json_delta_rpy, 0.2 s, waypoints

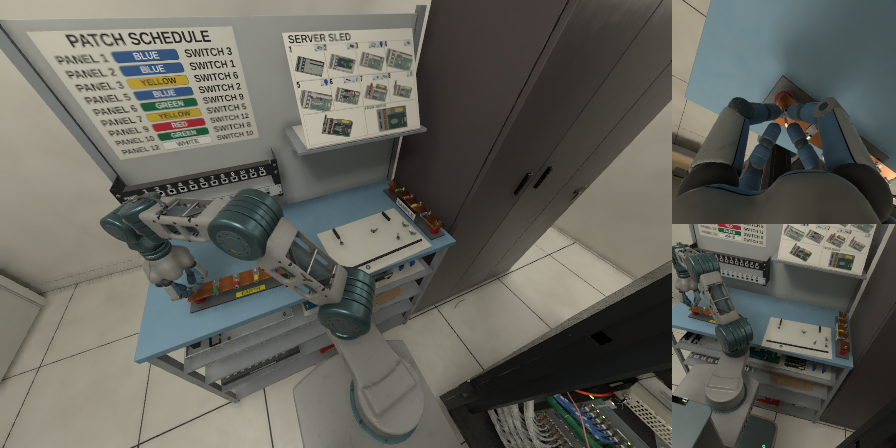R 482 413 89, -1 0 -100, -15 -99 0, 19, tips 0 -19 158, 19 0 157, 0 19 157, -19 0 157. Base. Camera 17 134 674, 67 -25 -70, -35 -94 0

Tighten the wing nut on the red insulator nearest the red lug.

{"arm": {"position": {"x": 0.0, "y": 0.1, "z": 8.8}, "rotation": {"roll": 0.3, "pitch": -0.5, "yaw": 49.0}, "thumb": {"thumb_x": 0.0, "thumb_y": -0.2, "thumb_z": 0.1}, "index": {"index_x": 0.1, "index_y": 0.0, "index_z": 0.0}, "middle": {"middle_x": 0.0, "middle_y": 0.0, "middle_z": -0.3}, "ring": {"ring_x": -0.2, "ring_y": 0.0, "ring_z": 0.0}}}
